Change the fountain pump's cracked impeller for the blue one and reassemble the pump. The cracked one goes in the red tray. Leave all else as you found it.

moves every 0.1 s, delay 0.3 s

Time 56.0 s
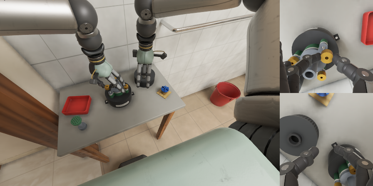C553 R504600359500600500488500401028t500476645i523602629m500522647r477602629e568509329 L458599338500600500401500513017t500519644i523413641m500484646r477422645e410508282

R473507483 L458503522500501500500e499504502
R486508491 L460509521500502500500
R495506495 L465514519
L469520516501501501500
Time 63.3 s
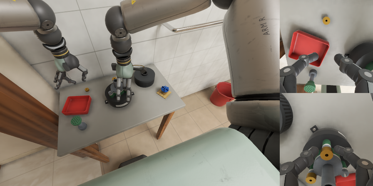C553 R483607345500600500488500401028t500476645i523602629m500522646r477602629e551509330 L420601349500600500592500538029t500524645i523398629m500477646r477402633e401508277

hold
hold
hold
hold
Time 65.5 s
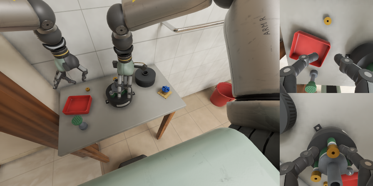C553 R487606348500600500488500401034t500476645i523602629m500527647r477602629e552508330 L420601348500600500592500538029t500524645i523398629m500477646r477397629e402508277

R467499517t500501500
R491500525t500507499
R522498518e517499501 L500498498
R540498501e534496500
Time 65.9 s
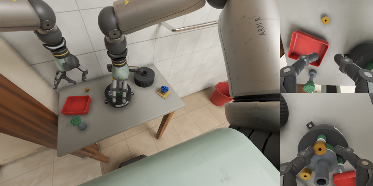C553 R477606343500600500488500401034t500471646i523602629m500523647r477602629e547508330 L420601349500600500592500538029t500524645i523398629m500477646r477397629e401508277

R533499481e528496499
R509500471m500491498
R478500479m500497499
R460500497
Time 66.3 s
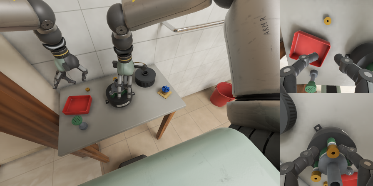C553 R487606348500600500488500401034t500476645i523602629m500527648r477602629e552508330 L420601348500600500592500538029t500524645i523398629m500477646r477397629e401508277

R467499517
R488500526
R511499519
R522499504
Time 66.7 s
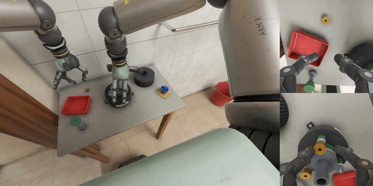C553 R477606343500600500488500401033t500471646i523602629m500522646r477602629e547508329 L420601349500600500592500538029t500524645i523398629m500477646r477397629e401508277

R516499491
R509499485e505496498
R502499489m500494499
Rm500498500
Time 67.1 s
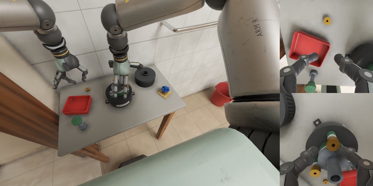C553 R481606349500600500488500401034t500476645i523602629m500528647r477602629e548509330 L420601348500600500592500538029t500524645i523398629m500477646r477397629e401508277

hold
hold
R500499499500515500500
R500499499501530500500t500502500m500498500
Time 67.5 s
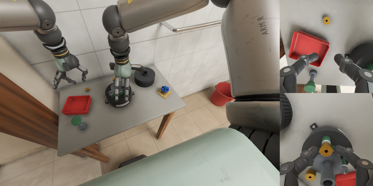C553 R482606345500600500488500401028t500476645i523602629m500522647r477602629e549508330 L420601349500600500592500538029t500524645i523398629m500477646r477397629e401508277

R500500499501536500500t500506500m500495500
R500500499500533500500m500495500
R500499499500521500500t500506500m500495500
Rt500500499m500498500
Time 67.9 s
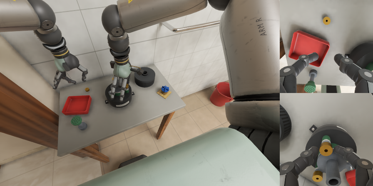C553 R481606345500600500461500408027t500477645i523602629m500521647r477602629e550509330 L420601349500600500592500538029t500524645i523398629m500477646r477397629e401508277

Rt500507497i500498502m500489496r500498502
R501499498500496500500t500514494i500495504m500480491r500495504
R501499499500479500500t500520492i500494505m500473487r500494505e498494497
R501499499500461500500i500494505r500494505
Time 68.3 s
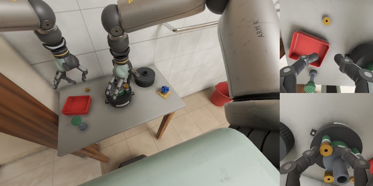C553 R481606345500600500439500421022t500479645i523602629m500519647r477602629e550512332 L420601348500600500592500538029t500524645i523398629m500477646r477397629e401508277

R501499498500453500500t500518493i500494505r500494505
R501499498500450500500i500493505r500493505e496490494
R501499499499450500500i500493505r500493505
R501499499499451500500i500493504r500493504
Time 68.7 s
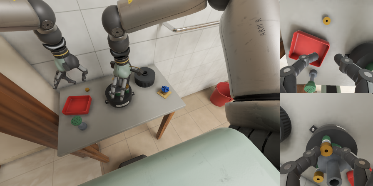C553 R481606345500600500474500404017t500481645i523596634m500517646r477596634e550509330 L420601348500600500592500538029t500524645i523398629m500477646r477397629e401508277

R501499499500451500500i500493504r500493504
R501499499500454501500i500493504r500493504e496490493
R502498499500471500500i500493504r500493504
R501497499i500493504r500493504
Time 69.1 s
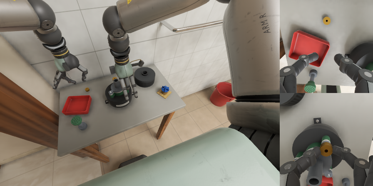C553 R482606345500600500546500411017t500482644i523588640m500517646r477588640e548505328 L420601349500600500592500538029t500524645i523398629m500477646r477397629e401508277

R501498499500499500500
hold
hold
Rt500512496i500499500m500481493r500499500
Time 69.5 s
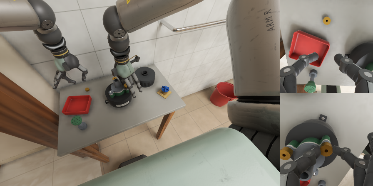C553 R482605345500600500574500432017t500482644i523581644m500517646r477581644e547502326 L420601349500600500592500538029t500524645i523398629m500477646r477397629e401508277

R500498499t500507498m500488496 L501499499
R500493499r500499500 L506498500
R502489500500501500500i500499500 L514497502
R507490501500507500500t500508497 L526496504
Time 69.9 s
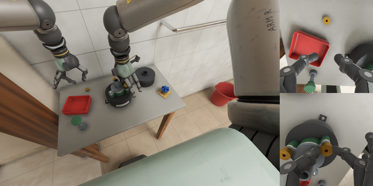C553 R482605345500600500574500432018t500481645i523578645m500517646r477578645e548502326 L420601349500600500592500538029t500524645i523398629m500477646r477397629e401508277

R512494502500514500500 L538495507
R518501503500517500500 L546495508
R521508504500518500500 L550496509
R522511504501518500500 L550497510
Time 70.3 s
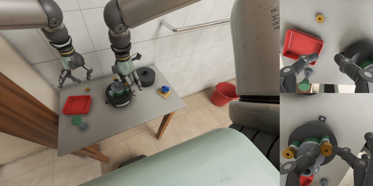C553 R484602346500600500568500427019t500481645i523577645m500517647r477577645e550501325 L428600350500600500592500538029t500524645i523398629m500477646r477397629e405507279

R521512504501518500500 L549498509
R520513503500518500500 L545501508
R519513503500518500500 L539504507
R518513503500517500500e512509504 L525506504
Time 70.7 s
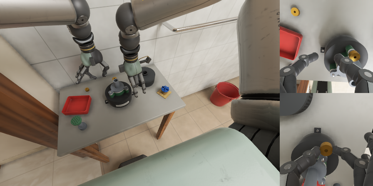C553 R492605348500600500547500412019t500481645i523577645m500517647r477577645e557503327 L449598355500600500592500538029t500524645i523398629m500477646r477397629e417508285

R518513503500517500500 L513507501501500500500
R517513503501518500500 L504504499
R517514503501518499500e515517506 L500501498
R517514502500518500500e516521507
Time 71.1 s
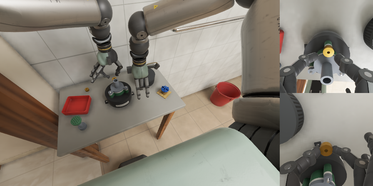C553 R500612349500600500521500402019t500481645i523577645m500517647r477577645e563508329 L463601358500600500592500538029t500524645i523398629m500477646r477397629e429511290

R518515503500518500500e516521506
R517516503500518500500e513517504
R516516503500518500500
R515516502501518500500
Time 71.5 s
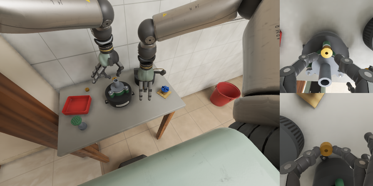C553 R508619351500600500494500400019t500481645i523577645m500517647r477577645e571515331 L464602358500600500592500538029t500524645i523398629m500477646r477397629e430512291

R514517502501517500500
R511518501500515500500
R507519501500512500500
R503514500500507500500
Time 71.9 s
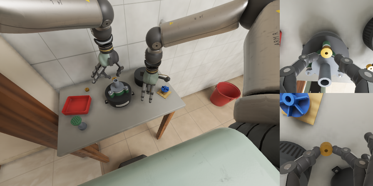C553 R515626353500600500467500405019t500481645i523577645m500517647r477577645e577521332 L464602358500600500592500538029t500524645i523398629m500477646r477397629e430512290

R500507499t500506498m500491497
R499502498t500502499m500497499
Rt500499500m500501500
hold
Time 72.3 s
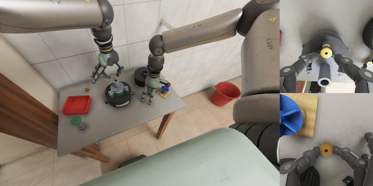C553 R518633353500600500454500411019t500481645i523577645m500517647r477577645e579526333 L464602358500600500592500538029t500524645i523398629m500477646r477397629e430512290

R500499499t500499500
Rt500499500m500501500
Rt500497500m500503500
Rt500493500i500509496m500507500r500508496
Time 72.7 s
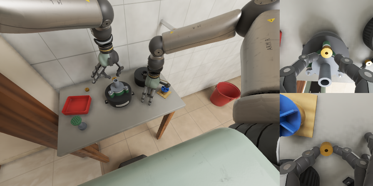C553 R518634353500600500454500411022t500480645i523577645m500519647r477577645e579527334 L464601358500600500592500538029t500524645i523398629m500477646r477397629e430512290

Rt500494500i500514493m500506500r500514492
Ri500514492r500516490
R499498498i500513491r500513491 L499499498
Ri500513491r500510493
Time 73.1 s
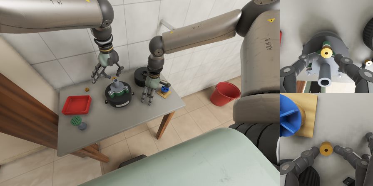C553 R518634353500600500454500411030t500476645i523581644m500523647r477581644e579527333 L464602358500600500592500538029t500524645i523398629m500477646r477397629e430512290

R499499499r500507495
Ri500507495
Rr500504497
R500495498t500497500m500503500r500504497 L498502501
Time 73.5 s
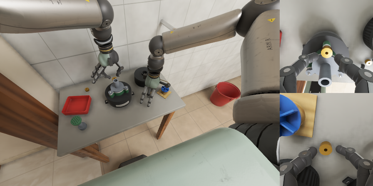C553 R518634353500600500454500411035t500473645i523598633m500526647r477596634e579527333 L464601358500600500592500538029t500524645i523398629m500477646r477397629e429512290

R500489498t500494500i500501499m500506500 L497506504
R500481495500504500500t500490500m500509500e500489496 L497509506
R500473490500510499500t500488500m500511500 L496510508
R500468481501515499500t500487500m500512500 L500507508
R501466472501518500500m500510500 L509502509
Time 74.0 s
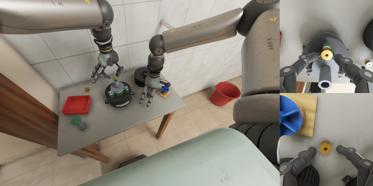C553 R518632353500600500454500411039t500471645i523602630m500528647r477602630e580526333 L463603359500600500592500538029t500524645i523398629m500477646r477397629e430513291

R502467466500519500500 L516500497500500500500
R502467463500519500500 L519499474
R501469463500519500500e507484489 L505498463m500501500
R500470463500519500500e504478487 L487499467m500510499
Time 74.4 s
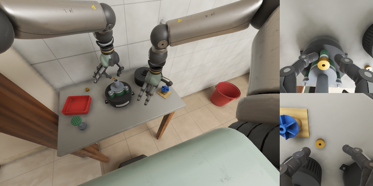C553 R518619346500600501437500422064t500459645i523602629m500540647r477602629e584520329 L464606363500600500592500538029t500524645i523398629m500477646r477397629e435516293

R501475468499519499500t500499500e501476487 L472498492
R500484478499519499500e500484491 L473500522m500502500
R500492489499514500500 L491501535
R500497497499507500500 L509502531t500493499
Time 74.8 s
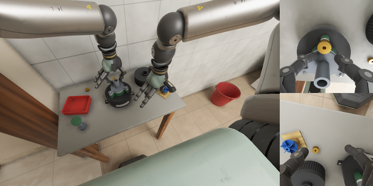C553 R519606330499600501418500443069t500456645i523602629m500543647r477602629e588512324 L466606352500600500592500538031t500524645i523398629m500476647r477397629e425513290

L526502506
L525498474t500498500
L508496461
L488497465
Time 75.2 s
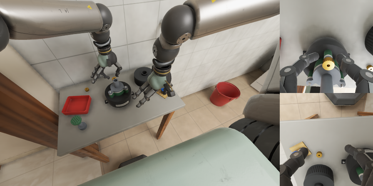C553 R519602324500600500408500461070t500456645i523602629m500543647r477602629e588508321 L462606363500600499592500538030t500526645i523398629m500478647r477397629e433517293

L472498493m500506499
L473501524m500502500
L491501535
L509502531t500493499
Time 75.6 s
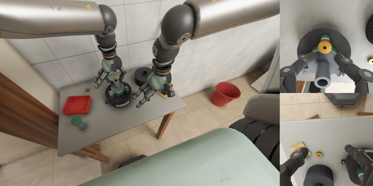C553 R519601324500600500408500461070t500456645i523602629m500543647r477602629e588508321 L466606352500600500592500538030t500524645i523398629m500476647r477397629e425513291

L526501505
L526498474
L508496461t500499500
L488498465m500508498
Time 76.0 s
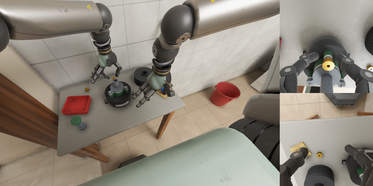C553 R519602324500600499408500461070t500455645i523602629m500543647r477602629e588508321 L462606363500600499592500538030t500526645i523398629m500478647r477397629e433517293

L472499493
L473501524
L491501535
L509501530
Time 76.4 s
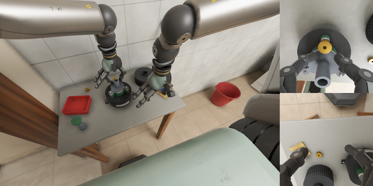C553 R519601324500600500408500461070t500455645i523602629m500543647r477602629e588508321 L466606352500600500592500538030t500524645i523398629m500476647r477397629e425514291

L526500504t500494498
L525497474t500498499
L508496462m500499500
L488498466m500508498
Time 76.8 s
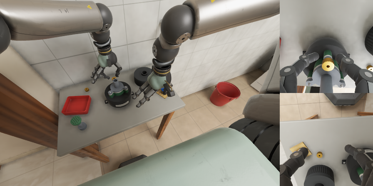C553 R519602324500600499408500461070t500455645i523602629m500543647r477602629e588508321 L462606363500600499592500538030t500526646i523398629m500478646r477397629e433517293

L472499493m500505499
L473501523m500502500
L491501535
L509501532t500493499
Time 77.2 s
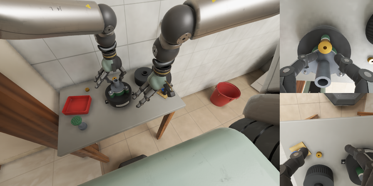C553 R519601324500600500408500461070t500455645i523602629m500543647r477602629e588508321 L466606352500600500592500538030t500524645i523398629m500476647r477397629e425514291

L526500505
L526498474t500498500
L508497461
L488498466
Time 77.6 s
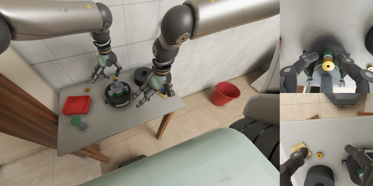C553 R519602324500600500408500461070t500455645i523602629m500543647r477602629e588508321 L462606363500600499592500538031t500526645i523398629m500478647r477397629e433518294

L472498493
L473501523
L486501532
L498501523t500493499
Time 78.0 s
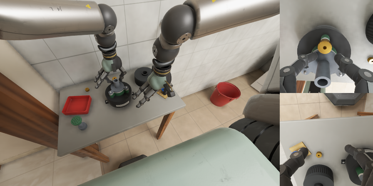C553 R519601324500600500408500461070t500455645i523602629m500543647r477602629e588508321 L466606352500600500592500538030t500524645i523398629m500476647r477397629e425514291

L511500502t500493499
L512498486t500497499
L507497484
L502499491
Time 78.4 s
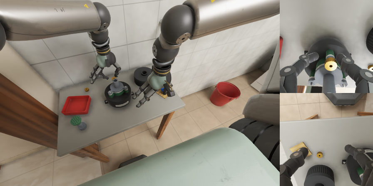C553 R519602324500600499408500461070t500455645i523602629m500543647r477602629e588508321 L460606361500600500592500538031t500527646i523398629m500478647r477397629e429517293

L500500498t500501500
hold
hold
hold
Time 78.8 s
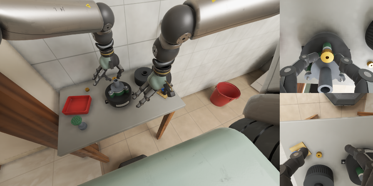C553 R519602324500600500408500461070t500455645i523602629m500543647r477602629e588508322 L464606358500600500592500538028t500524645i523398629m500478647r477397629e428516293

hold
R499499498
hold
hold
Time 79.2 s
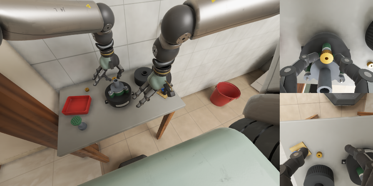C553 R519602324500600500408500461070t500455645i523602629m500543647r477602629e588508321 L464606358500600500592500538029t500524645i523398629m500478647r477397629e428516292

Rt500498500m500502500 L496499506
Rt500494500m500505500 L495499514
Rt500492500m500507500 L503499515
L512500508
L517500486
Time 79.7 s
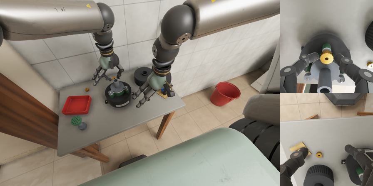C553 R519602324500600500408500461070t500455645i523602629m500543647r477602629e588508321 L463606359500600500592500538029t500524645i523398629m500478647r477397629e429516293

L514499465
L498498461
L478497477m500509498
L471499508m500503499
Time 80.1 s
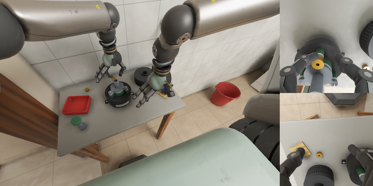C553 R519602324500600500408500461084t500448645i523602629m500550647r477602629e588508321 L466606362499600500592501539032t500524645i523398629m500474647r477397629e434518293

L480501532
L499501536
L519501520t500492499
L528499488m500499500
